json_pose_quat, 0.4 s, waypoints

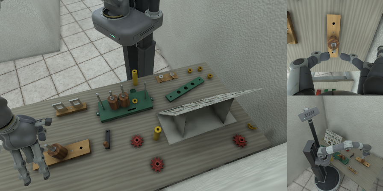R 685 219 191, 3 5 -100, 51 86 6, 28, tips 0 -27 158, 30 124 157, 0 25 160, -30 125 157. Base. Camera 540 627 781, -42 -38 -83, -67 74 0
{"arm": {"position": [0.685, 0.219, 0.191], "rotation": [0.008, 0.266, 0.964, 0.028], "gripper": 0.028, "thumb": [0.000, -0.027, 0.158], "index": [0.030, 0.124, 0.157], "middle": [0.000, 0.025, 0.160], "ring": [-0.030, 0.125, 0.157]}, "base": [0.000, 0.000, 0.000]}

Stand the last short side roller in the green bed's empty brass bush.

{"arm": {"position": [0.684, 0.222, 0.158], "gripper": 0.022, "thumb": [0.000, -0.023, 0.158], "index": [0.030, 0.125, 0.157], "middle": [0.000, 0.021, 0.160], "ring": [-0.030, 0.126, 0.157]}}
